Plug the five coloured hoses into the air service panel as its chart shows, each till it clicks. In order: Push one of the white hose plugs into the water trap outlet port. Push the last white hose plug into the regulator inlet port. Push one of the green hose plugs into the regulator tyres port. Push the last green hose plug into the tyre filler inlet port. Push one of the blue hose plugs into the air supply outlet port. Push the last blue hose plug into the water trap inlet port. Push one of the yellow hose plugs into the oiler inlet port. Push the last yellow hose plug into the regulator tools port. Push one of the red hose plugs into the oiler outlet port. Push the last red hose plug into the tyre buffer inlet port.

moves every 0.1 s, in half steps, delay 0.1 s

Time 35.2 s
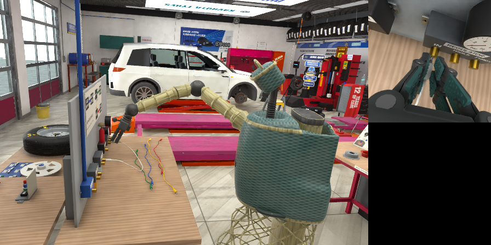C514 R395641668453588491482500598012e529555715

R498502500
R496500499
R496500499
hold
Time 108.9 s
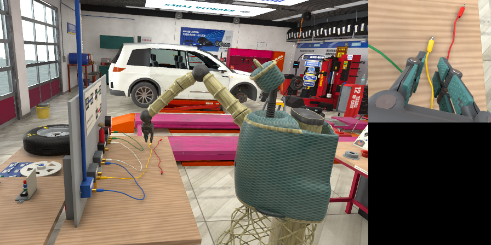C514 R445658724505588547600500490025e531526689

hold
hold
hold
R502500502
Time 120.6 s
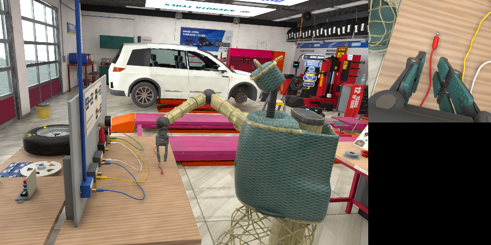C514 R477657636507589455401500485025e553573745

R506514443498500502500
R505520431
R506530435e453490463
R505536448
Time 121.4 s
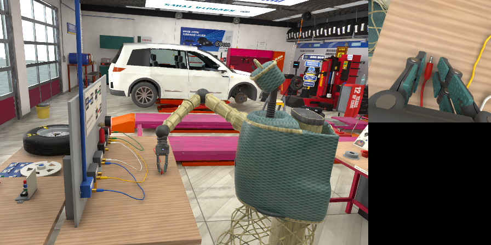C514 R479667619506589454401499485025e540572736

hold
R500502500500498500475
hold
hold
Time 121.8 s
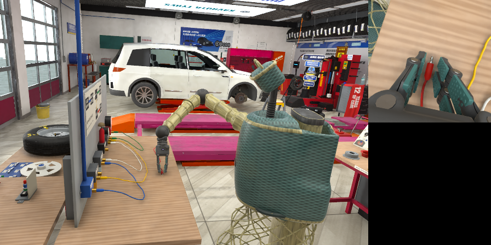C514 R479667618507589454401499484017e540572735

hold
hold
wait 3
R497480497500506500500
R494458493500514500500
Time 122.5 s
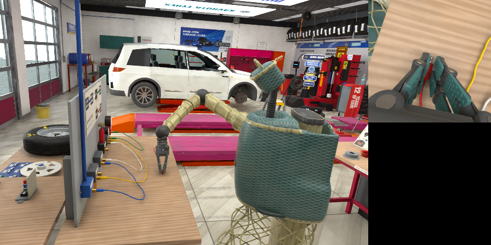C514 R479667618507589454401499484012e541571736

R483448477500524502500
R471452461500532502500
R462458449500536500500
R460464447500538500500
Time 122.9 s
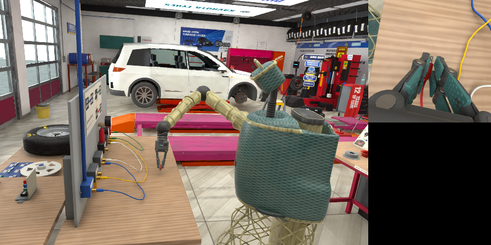C514 R474657613497589454400499504012e539561730

R457466446500540500500
R457470444498540500500e475426426
R457474442500540502500e475420415
R457476442500540502500e475422407
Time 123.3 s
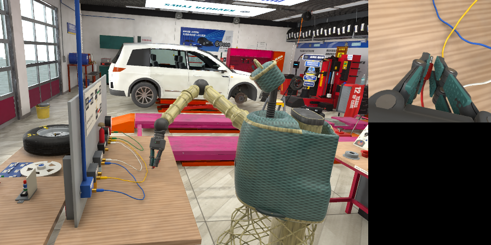C514 R465651601485589456405500533012e534546714

R455478442500540502500e477422396
R455482442500540502500e479424388
R454484440500540500500e483424377
R454482440500540500500
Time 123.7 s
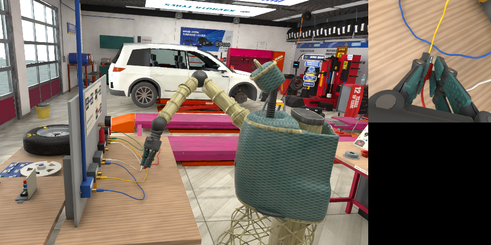C514 R456647588473589463419500559012e529530691

R455482442500538502500
R455482442500538502500
R454484440500540502500
R454484440500540502500
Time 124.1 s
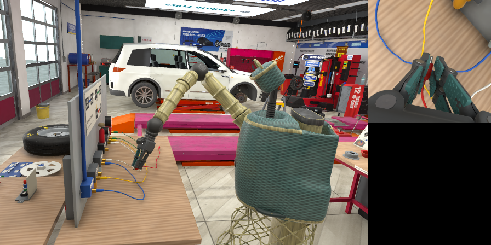C514 R446643575464589471439501579012e528519663

R453486445500540502500e504470368
R450490450498540502500e502484377
R444500461498536502500e495500393
R441508472500534500500e488514410
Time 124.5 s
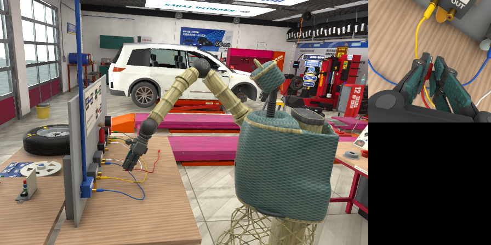C514 R436641563457589483465501594012e527516638

R452510486500526500500e486516437
R466508493500518502500
R484504500
hold
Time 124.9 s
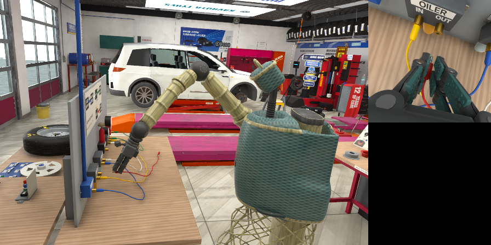C514 R426643560455589491482501598012e525519628

hold
hold
hold
R487502495500502500500
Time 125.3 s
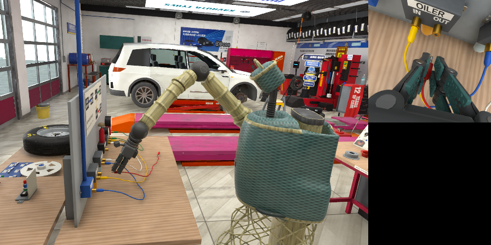C514 R426643560454588491482501598012e525519628

R472504492
R459508489
R452506488
R461502490
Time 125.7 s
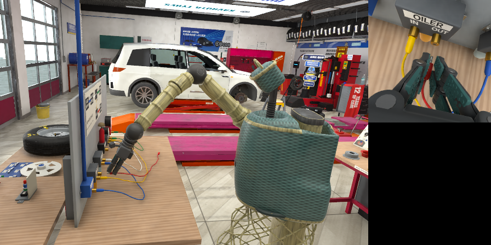C514 R418645558455589491483501598012e520525628

R472500494
R481498496
R487498497
hold
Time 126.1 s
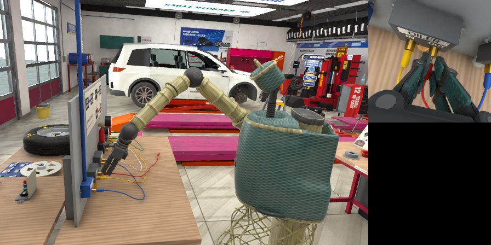C514 R414645557455589491483501598012e517529628

hold
hold
R491500498498500502500
R487500499
R483498498499500504500
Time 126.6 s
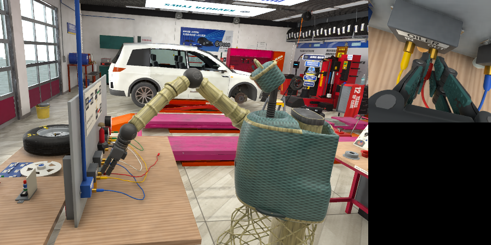C514 R413645557454589491483501599012e516529629

R481498498499500506500
R479498496
R475498497497500507500
hold
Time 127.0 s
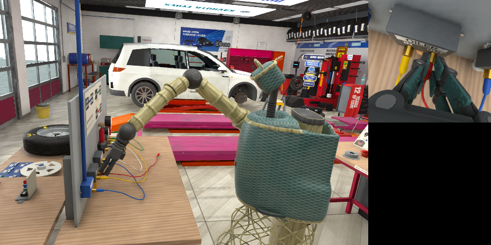C514 R411645557454588491483501598012e515531628

hold
R487500499
R494500499500500502500
R500500500
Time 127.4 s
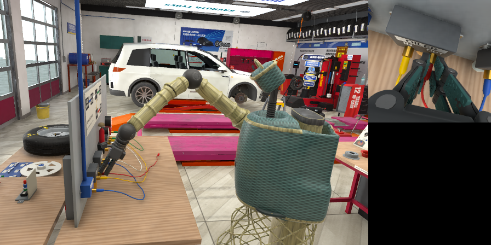C514 R411645557454588491483501598012e515530629

R504500499500500500500
hold
R504500499500500498500
hold
hold
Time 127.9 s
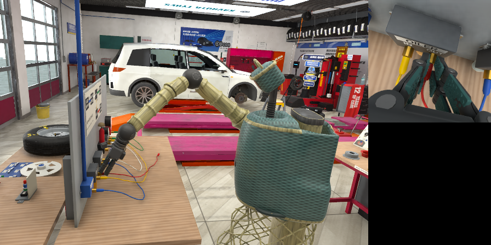C514 R411645557454588491483501598012e515530629

R500500500500500500500
hold
hold
hold
R502500500500500500513
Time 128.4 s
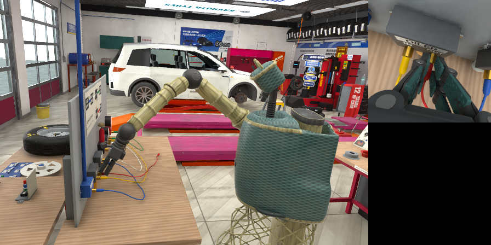C514 R411645557454588491483501598012e515530629

hold
R500498500
hold
R506494501500502500500
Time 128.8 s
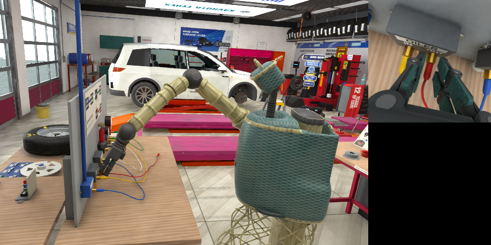C514 R411645557454588491483501598025e516530629

R521480504500506498500
R541468507502512498500
R565466514500524500500
R577474524500532500500
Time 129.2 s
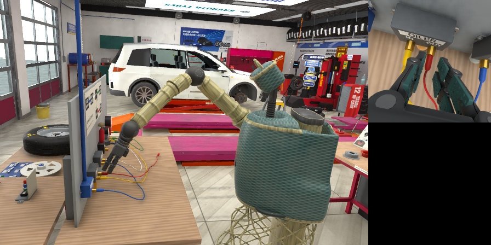C514 R419640559454588495493501600025e523522626

R576482539500538500500e573434449
R562492560502540500500e566446455
R548504578502540500500e550462468
R538510590500540498500e537472482
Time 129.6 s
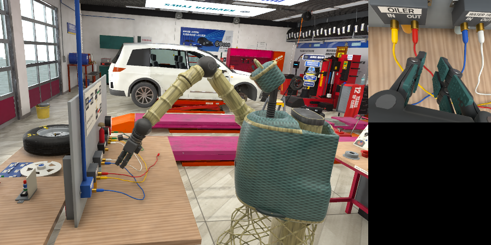C514 R433638571454588509521501598025e537510617

R533514595500540498500e519482510
R534514597502540500500e511486522
R532516599502540500500e513488512
R531514596500538500500e516488499
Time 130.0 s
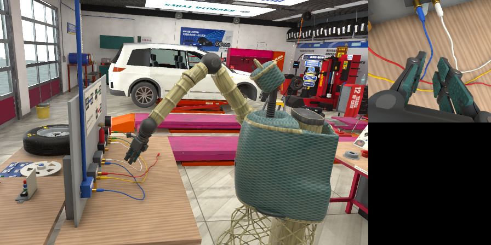C514 R440641592459589521548501588025e541506619

R533512595502538500500e510492508
R534514597502540498500e499494531
R532516597500540498500e497498531
R530516598500540500500e500498518
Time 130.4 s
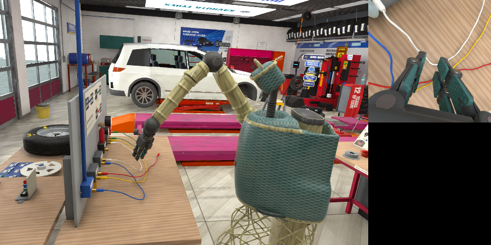C514 R446644612467589532571501570025e542504624

R533514595502538500500e501498512
R533512593502538500500e499498513
R533514595500540500500e497500515
R533516595500540500500e494504518
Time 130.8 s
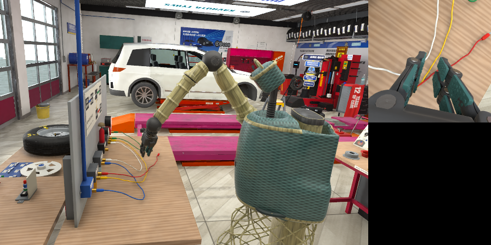C514 R453647633478589540588501547025e542504627

R533514595502540498500e491506523
R533516593502538498500
R531520596502538500500
R533524593500538500500
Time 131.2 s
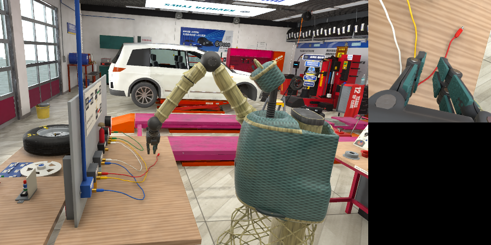C514 R460651654491589545598500520025e540505633

R532526591500538500500
R528526580502532500500
R519520557502524500500
R512512534502514500500
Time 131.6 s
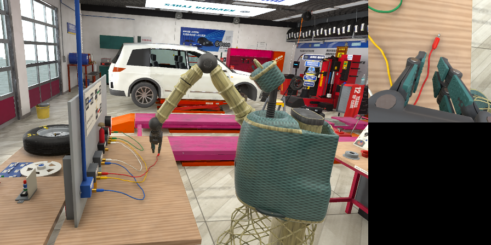C514 R465657671502589546600500496025e536508640

R505506513500506500500
R503500503
hold
hold
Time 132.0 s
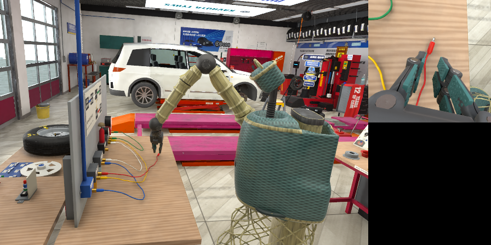C514 R466657673503589546600500493025e535509641

R500500498
R500500500
R500504510500502500500
R501510524500504500500
R501520543500508500500
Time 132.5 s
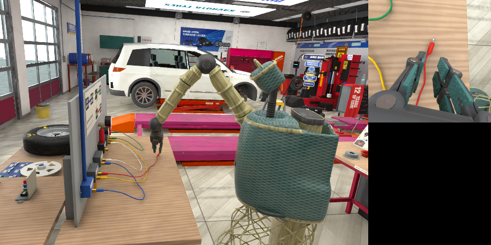C514 R466658674504589546600500492025e534509642

R500528557498510500500e477522527
R502536557498510500500e473526526
R502540545500506500500e474528520
R504536526e478524511
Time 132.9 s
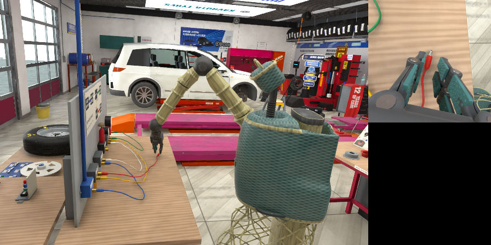C514 R466665686507589544599500485025e529515648

R502526510e484516501
R500512502
hold
hold
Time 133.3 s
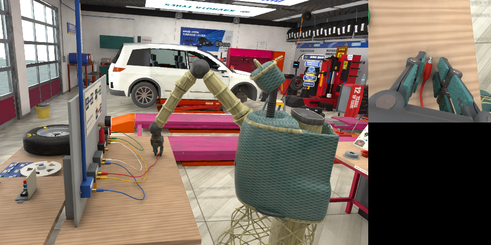C514 R466669688507589545599500485025e527517648

R500502500500500500490
R500502500500500500490
R500502500500500500490
R500500500500502500484
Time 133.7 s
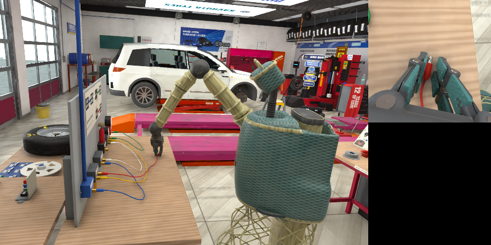C514 R466670688507589544599500485015e527517649

hold
hold
hold
hold
R500482498500492500500
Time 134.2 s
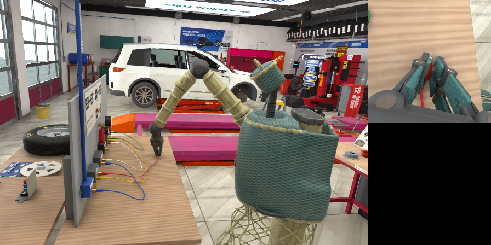C514 R466670688508589544599500484012e527517649

R497464497500486500500
R491452488500478500500
R483454477500470500500
R473460469500466500500
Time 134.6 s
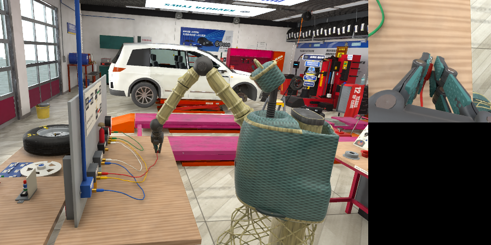C514 R464661685500589545600500500012e533511649

R470464466500464500500
R470466466500464500500
R468468466500464502500
R468470464500464500500
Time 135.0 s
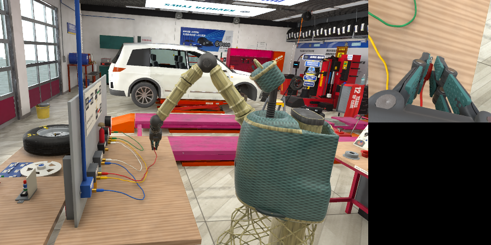C514 R458653678488589544596500527012e538506649

R467474462500464500500
R467476462500464500500
R467480460500464500500e512492508
R466482458498464500500e508494510
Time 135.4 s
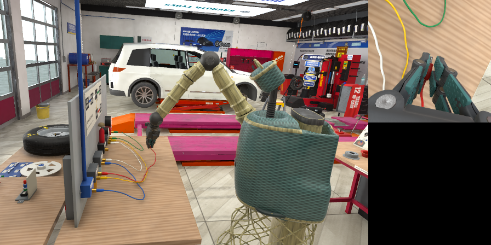C514 R451648670477589539586500552012e542504651

R464484459498462500500e508496517
R464486459500462502500e505500523
R462486459500464502500e502504528
R462486459498464500500e501504533
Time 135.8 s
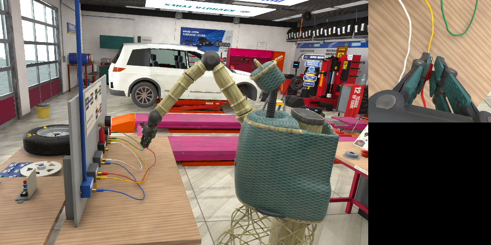C514 R443645661466589531568500573012e542504655

R464486457498464500500e500506537
R466488456500464500500
R464488457500462500500
R464488459498464500500
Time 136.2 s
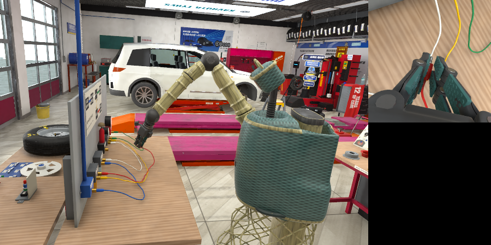C514 R435642651459589521546500589012e542506663

R464490459498464500500
R464488457498462500500
R464490457498464500500
R459494464498464500500
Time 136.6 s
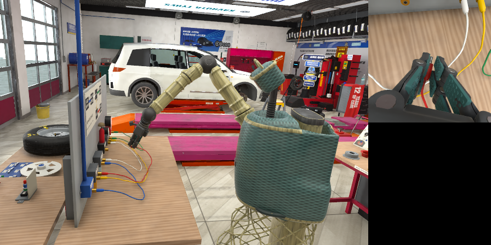C514 R427639642455589508520501598012e539512675

R456500469500462500500
R452508478500464500500
R453514484498470500500
R463514490498476500500
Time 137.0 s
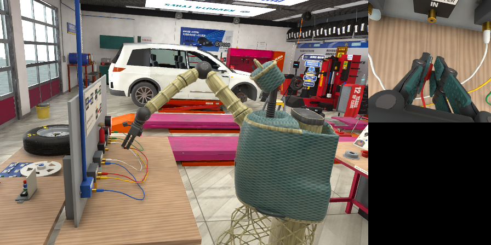C514 R417640637455589497495501600012e533524688

R476510495498484502500
R489502496500492502500
R498498498
hold
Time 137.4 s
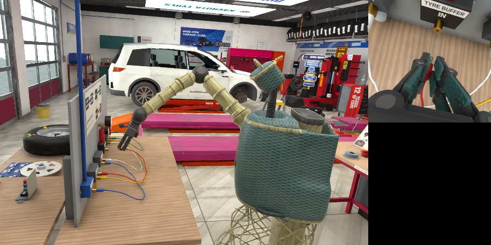C514 R414641636454589493487501599012e531528691

hold
R485500497500498500500
R466500495500496500500
R451502492500494500500
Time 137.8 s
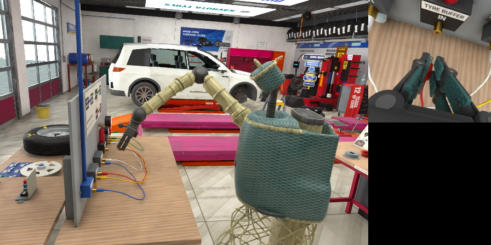C514 R411641636455589492485501599012e529531691

R445502492500494500500e468536495
R453500492e473528490
R468498493e481518490
R480496494e489510494
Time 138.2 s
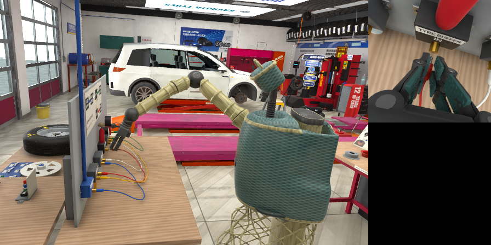C514 R401642634455589491483501598012e523537690

R487498497e493508495
R491500498e495504497
Re500500498
hold
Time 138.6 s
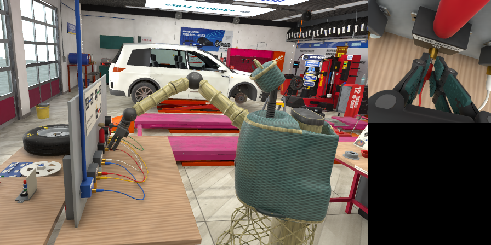C514 R399642634455589491483501599012e522538689

hold
R493500497498500502500
R487500497499500504500
R483500496499500506500
R481498496
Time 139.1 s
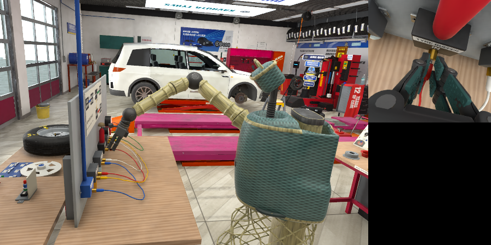C514 R398642634454589491483501599012e521539689

R478498495499500506500
R474500495
hold
hold
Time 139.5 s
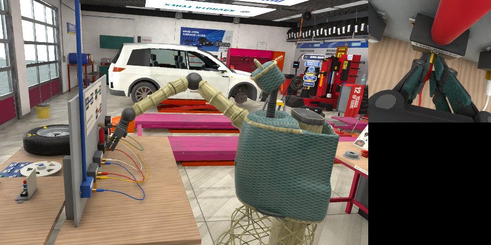C514 R397642634454588491483501599012e520540688

R489498496
R493498497498500502500
R500498498
R504498499500498500500
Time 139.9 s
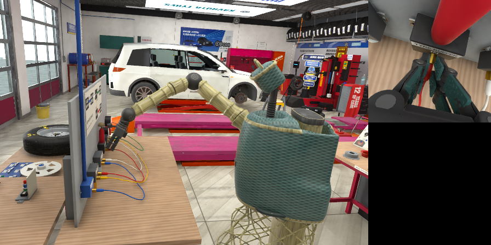C514 R397642634454588491483502599012e521540689

hold
R503498497500500498500
hold
hold
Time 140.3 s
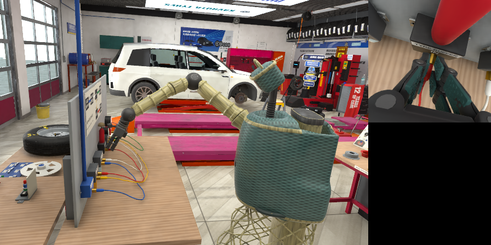C514 R397642634455589491483502599012e521540689

R503498497500500500517
hold
hold
R502500500
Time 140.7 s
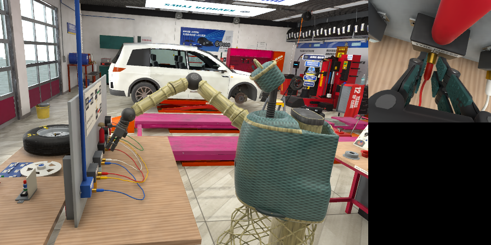C514 R397641634454589491483502599029e521540689

R502500500
R511488502
R521472504
R538456506
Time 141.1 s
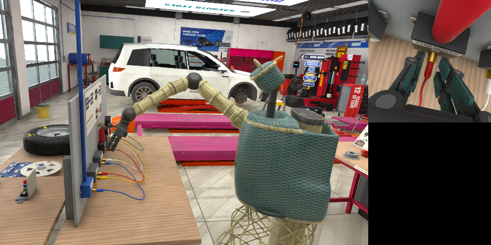C514 R399640634455589491483502599029e523537690

R551448507
R562444511e556450522
R568444512e560448524
R566446510e559456526
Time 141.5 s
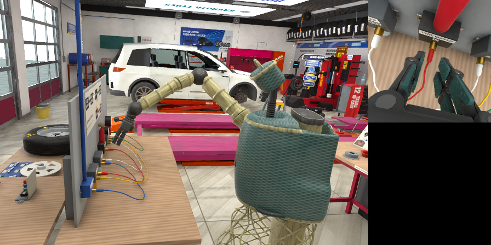C514 R410629636454588491483501599029e535527695

R557452508e552466523
R543466507e539476518
R528476504e525486513
R513488501e511494506
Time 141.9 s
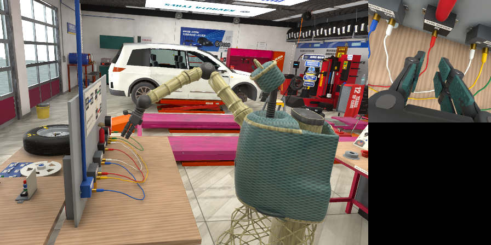C514 R421620638454588491483501599029e544521699

R504498499e502500502
Re498502500
hold
hold
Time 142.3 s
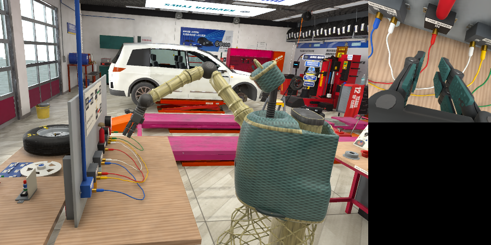C514 R422619638454589491483501599029e544521699

hold
hold
hold
hold
